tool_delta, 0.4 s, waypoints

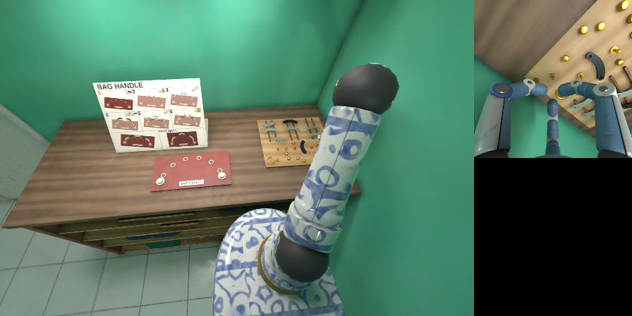R 399 634 497, 0 100 0, -34 0 94, 20, tips 0 -18 132, 16 9 132, -16 9 132. Base. Head -6 56. Camera 710, 0 82 57, 100 0 0

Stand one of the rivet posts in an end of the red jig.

R498501545500499507501t500500500i500500500m500500500 B500500500
